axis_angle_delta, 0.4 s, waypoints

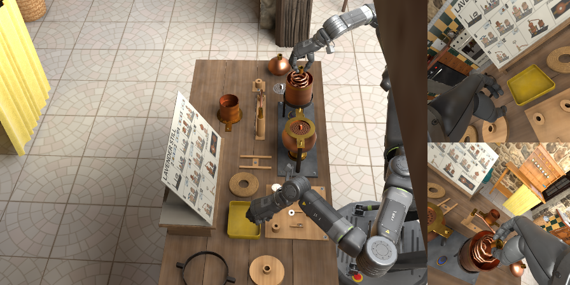R 456 -235 290, 4 0 -100, 98 17 4, 16, tips 15 29 124, 23 59 125, 6 61 125, -10 42 56, -22 42 51. L 483 397 151, 0 -1 -100, -98 -21 0, 24, tips 15 -27 125, 24 -67 125, 7 -66 125, -10 -40 66, -22 -39 59. Base. Camera 315 1339 1636, 21 -63 -75, -96 -26 -5

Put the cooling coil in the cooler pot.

right position: 0.0 0.0 -1.0; gripper: 0.1; thumb: 0.3 2.6 -1.0; index: -0.2 -1.3 -0.5; middle: 0.0 -1.4 -0.6; ring: 0.0 -0.1 0.1; little: 0.0 0.0 0.0
left position: 0.0 0.0 0.0; gripper: 2.5; thumb: 0.0 -0.1 -0.1; index: 0.0 0.0 0.0; middle: 0.0 0.0 0.0; ring: 0.0 0.0 0.0; little: 0.0 0.0 0.0
base: 0.0 0.0 0.0
